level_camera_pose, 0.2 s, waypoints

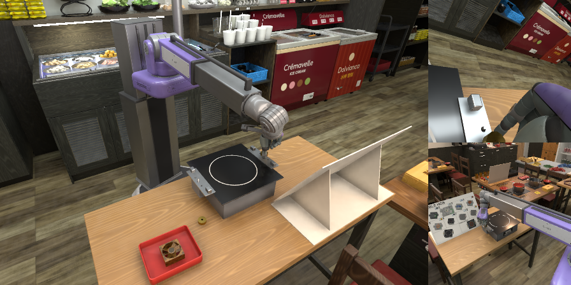R 188 554 790, -1 100 0, 25 0 97, 6, tips 15 31 121, 15 68 122, 6 36 85, -8 31 77, -18 32 69. Base. Camera 668, 0 54 84, 100 0 0
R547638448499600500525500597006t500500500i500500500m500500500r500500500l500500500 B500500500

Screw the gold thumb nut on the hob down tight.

R547638448499600499564501577000t502512496i501490498m500498496r500499496l502499496
